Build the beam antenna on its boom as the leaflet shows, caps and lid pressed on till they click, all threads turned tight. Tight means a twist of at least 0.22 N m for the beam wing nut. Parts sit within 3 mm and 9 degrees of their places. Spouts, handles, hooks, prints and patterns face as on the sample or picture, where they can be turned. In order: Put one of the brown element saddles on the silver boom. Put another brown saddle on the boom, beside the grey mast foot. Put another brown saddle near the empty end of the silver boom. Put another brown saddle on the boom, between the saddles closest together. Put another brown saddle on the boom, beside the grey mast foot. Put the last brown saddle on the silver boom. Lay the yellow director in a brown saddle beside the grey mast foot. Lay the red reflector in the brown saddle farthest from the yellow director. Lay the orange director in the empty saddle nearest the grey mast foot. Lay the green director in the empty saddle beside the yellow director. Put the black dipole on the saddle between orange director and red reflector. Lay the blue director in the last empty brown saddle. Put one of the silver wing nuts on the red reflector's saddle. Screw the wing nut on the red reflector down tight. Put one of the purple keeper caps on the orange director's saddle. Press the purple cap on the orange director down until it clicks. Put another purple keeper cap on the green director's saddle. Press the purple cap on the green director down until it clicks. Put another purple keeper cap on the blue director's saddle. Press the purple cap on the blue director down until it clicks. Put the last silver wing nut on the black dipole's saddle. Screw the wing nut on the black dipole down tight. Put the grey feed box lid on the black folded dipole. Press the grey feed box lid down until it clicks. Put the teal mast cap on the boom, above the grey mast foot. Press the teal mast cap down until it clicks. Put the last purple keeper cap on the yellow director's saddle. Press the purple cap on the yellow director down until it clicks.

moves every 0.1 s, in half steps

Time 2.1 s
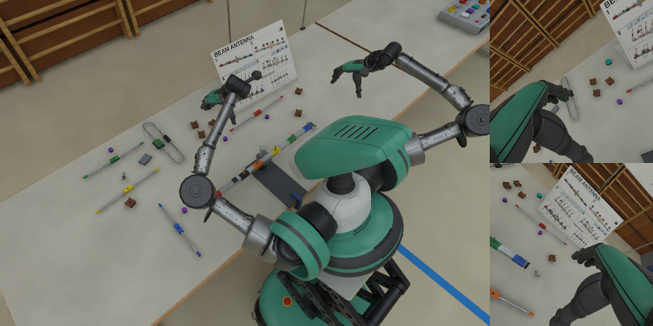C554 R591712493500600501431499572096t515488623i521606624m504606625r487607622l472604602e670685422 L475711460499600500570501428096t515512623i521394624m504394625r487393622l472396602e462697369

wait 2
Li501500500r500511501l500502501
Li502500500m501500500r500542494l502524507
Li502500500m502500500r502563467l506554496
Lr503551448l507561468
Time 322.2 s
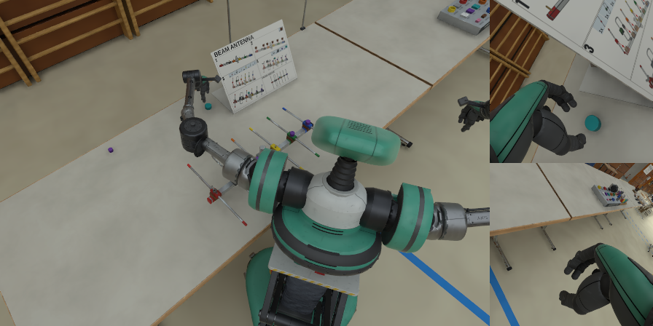C554 R697728458502600500533500595027t515526624i524568625m506568625r490540566l478539560e686708355 L448766544501600499494499400046t515484625i524423625m506423625r490460566l479461559e451714437

L500498500
hold
hold
hold
L502502500
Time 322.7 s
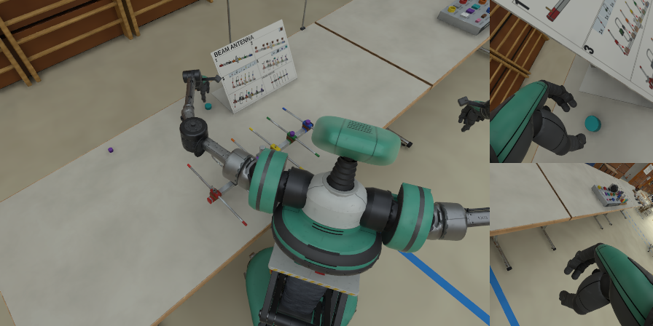C554 R697728458502600500533500595027t515526624i524568625m506568625r490540566l478539560e686708355 L448766544501600499494499400046t515484625i524423625m506423625r490460566l479461559e451714437

L502506502
L502508502
L502508502
L502504502
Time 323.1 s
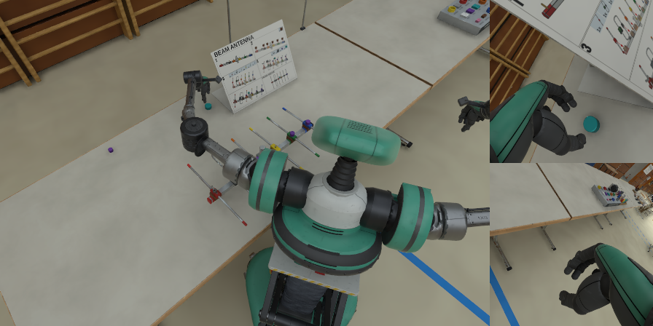C554 R697728458502600500533500595027t515526624i524568625m506568625r490540566l478539560e686708355 L448768545501600499494499400046t515484625i524423625m506423625r490460566l479461559e452714437

hold
hold
hold
L500508500
L502520500
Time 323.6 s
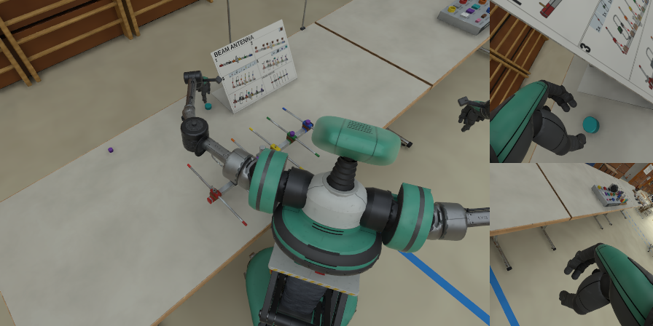C554 R697728458502600500533500595027t515526624i524568625m506568625r490540566l478539560e686708355 L448769545501600499494499400046t515484625i524423625m506423625r490460566l479461559e452715437

L502538500
L502550500
L502550500
L502540500t500497500i500503500m500503500
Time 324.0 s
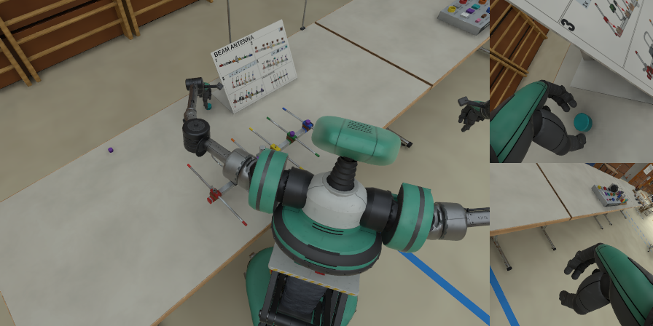C554 R697728458502600500533500595027t515526624i524568625m506568625r490540566l478539560e686708355 L449778545501600499494499400046t515484625i524423625m506423625r490460566l479461559e453717438

L502530500t500495499i500502500m500502500r500500499
L500522498t500498500i500502500
Lm500501500
Lt500501500
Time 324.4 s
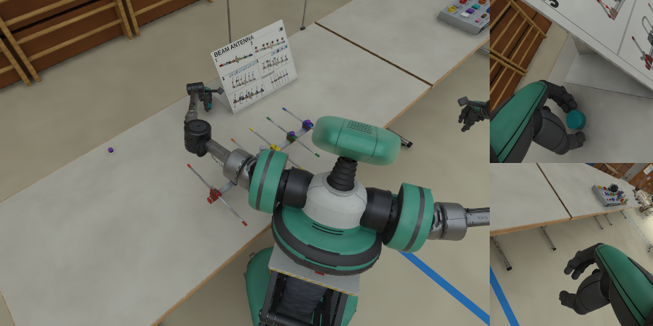C554 R697728458502600500533500595027t515526624i524568625m506568625r490540566l478539560e686708355 L449783545501600499494499400041t515481625i524425625m506425625r490460566l479461559e453719439

L500498500
Lt500495500i500505500m500505500r500500501
hold
Lt500495500i500505500m500505500
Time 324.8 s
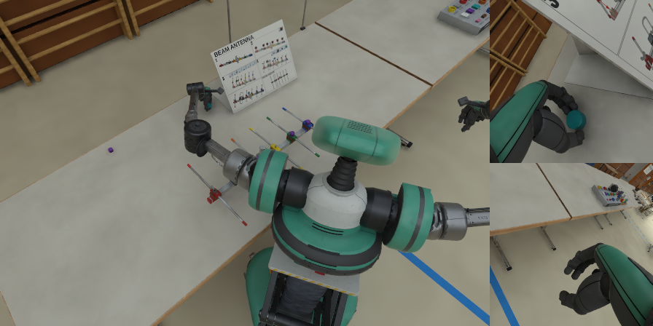C554 R697728458502600500533500595027t515526624i524568625m506568625r490540566l478539560e686708355 L449783545501600499494499400033t515477625i524429625m506430625r490460566l479461559e453719439

Lt500495500i500505500m500505500
Lt500496500i500505500m500505500
Lt500499500i500503500m500505500
Lt500497499m500501499
Lt501492498i499503499m500501499r500500498l500500499
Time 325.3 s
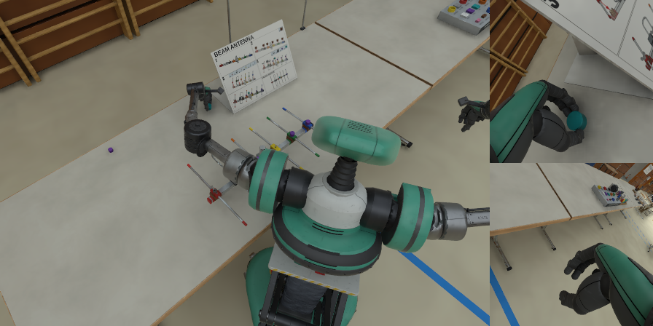C554 R697728458502600500533500595027t515526624i524568625m506568625r490540566l478539560e686708355 L449783545501600499494499400028t515476625i524433626m506434626r490460566l479461559e453719439

Lt501487497i499505498m500503498r500500497l500500497
Lm500505498
Lt501488497i499506498r500500497
Lr500500497l501499498
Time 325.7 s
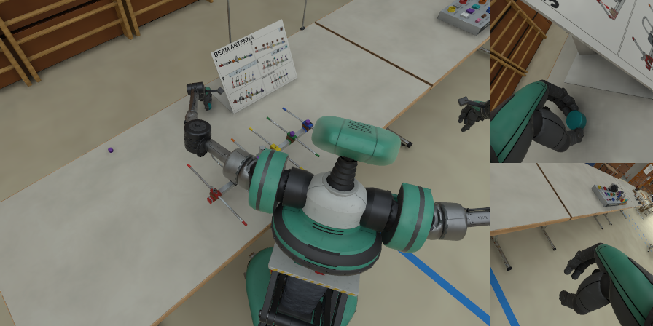C554 R697728458502600500533500595027t515526624i524568625m506568625r490540566l478539560e686708355 L449783545501600499494499400026t515474624i523433625m506433625r490460563l479461556e453719439

Ll501499498
Lr500500497l501499498
Li500507499l500500498
L500492500r500500497l500500498
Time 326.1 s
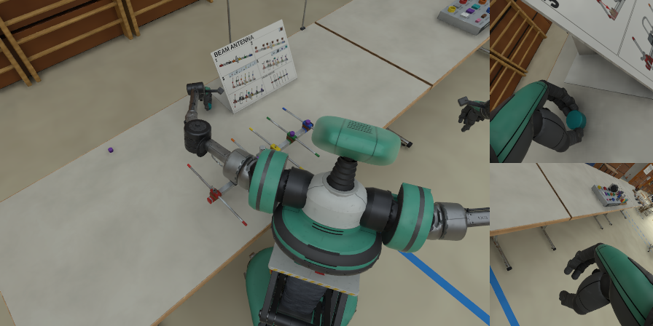C554 R697728458502600500533500595027t515526624i524568625m506568625r490540566l478539560e686708355 L449783545501600499494499400026t515474624i524432625m506433625r491460560l479460553e453719439

L500480500
L505462488500498500500r499499498l500499498
L512446467
L528440448500496500500
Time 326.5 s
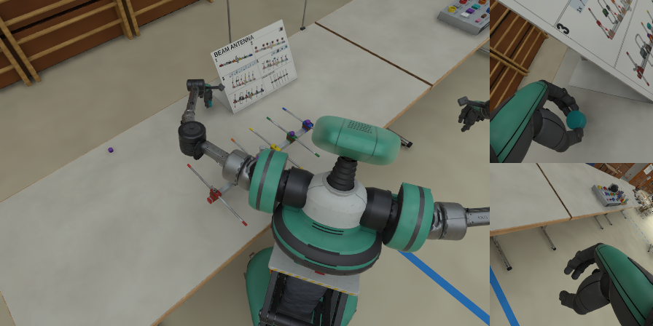C554 R697728458502600500533500595027t515526624i524568625m506568625r490540566l478539560e686708355 L451774540501600499495499400026t515474624i524433626m506433625r490459557l479459551e449716434

L547446434500494500500r500499499l500499499
L565456433498494498500
L580464442498494498500
L591466451498494500500r500498499
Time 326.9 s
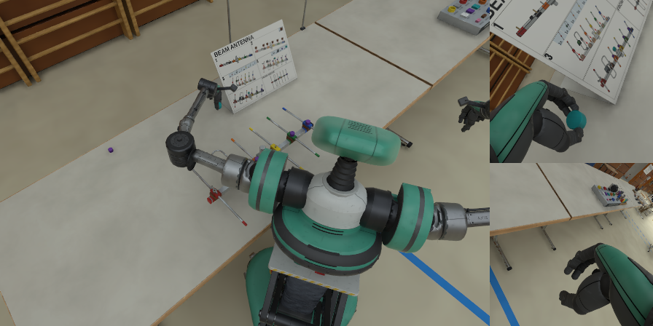C554 R697728458502600500533500595027t515526624i524568625m506568625r490540566l478539560e686708355 L465765527501600500500500400026t515474624i524433626m506433625r490458556l478458551e442715422

L595468455498494500500
L595468455498494498500
L593468453498494498500
L593468453498494500500
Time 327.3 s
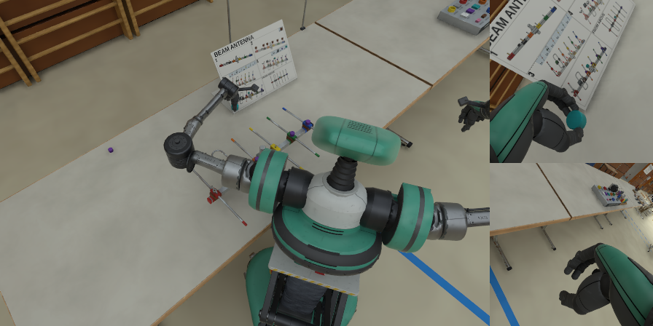C554 R697728458502600500533500595027t515526624i524568625m506568625r490540566l478539560e686708355 L485758518501600500505499400026t515474624i524433626m506433625r490457556l478458551e441714420

L593468455498496500500
L593468457498496498500
L591468455498494498500
L591466455498494500500e519486539
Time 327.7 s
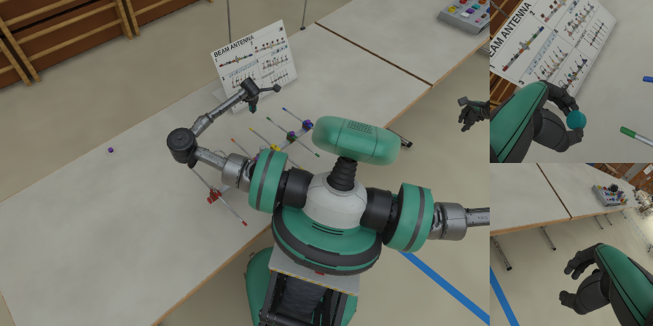C554 R697728458502600500533500595027t515526624i524568625m506568625r490540566l478539560e686708355 L505751508501600499510499400026t515474624i524433626m506433625r490457556l478458551e443713424

L591466455498494500500e523484544
L591466455498494500500e532480550
L591472455498494500500
L593466457500494500500
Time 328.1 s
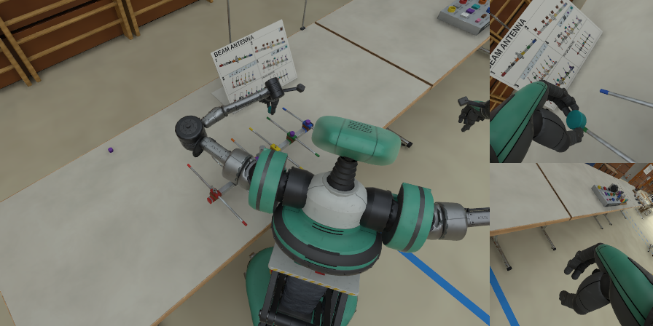C554 R697728458502600500533500595027t515526624i524568625m506568625r490540566l478539560e686707355 L524744498501600499514499401026t515474624i524433626m506433625r490457556l478458551e450709434

L591468455498494500500
L587468455498494500500e561472558
L583470460500494500500e562466551
L568476467500496500500
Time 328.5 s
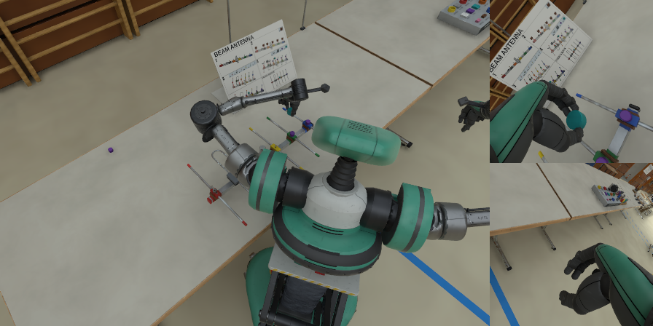C554 R697728458502600500533500595027t515526624i524568625m506568625r490540566l478539560e686708355 L543738489501600500519499402026t515474624i524433626m506433625r490457556l478458551e462704446

L544484479
L523490488498498500500
hold
L502498498
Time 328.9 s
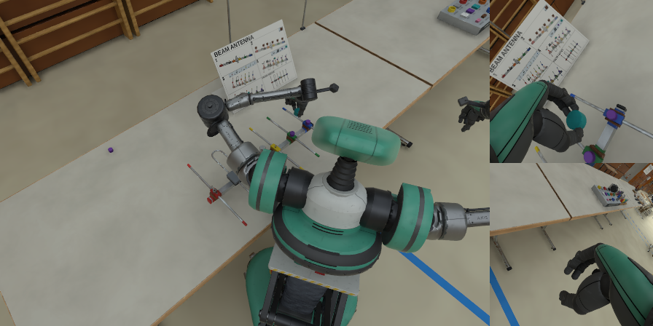C554 R697728458502600500533500595027t515526624i524568625m506568625r490540566l478539560e686708355 L547736487501600499520499402026t515474624i524433626m506433625r490457556l478458551e468701450

hold
hold
B497502500
B489506500
B476513500
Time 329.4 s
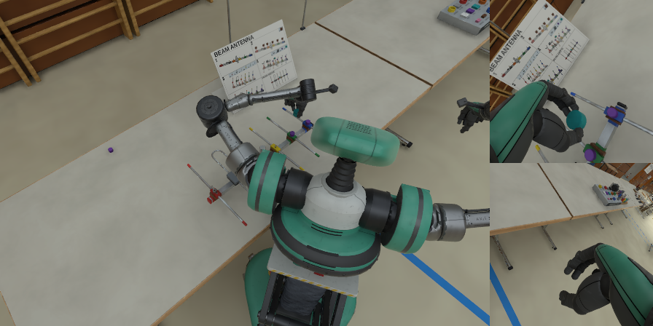C554 R695729457501600499533500595027t515526624i524568625m506568625r490540566l478539560e685708353 L546736485500600498520498402026t515474624i524433626m506433625r490457556l478458551e466701449

B464520500
B455526500
B450528500
B449529501
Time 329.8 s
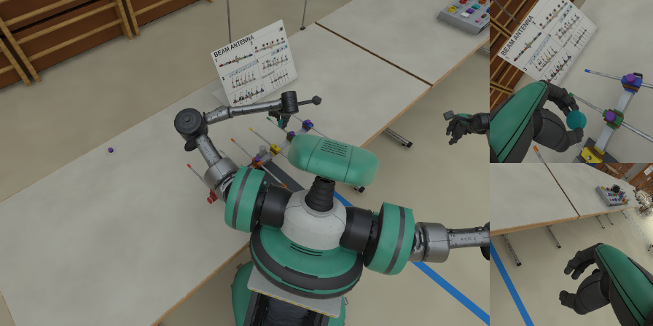C554 R677728441502600500532500595027t515526624i524568625m506568625r490540566l478539560e669708340 L528736469501600499520498402026t515474624i524433626m506433625r490457556l478458551e451701435

B451528501
B456525500
B463520500
B474515500
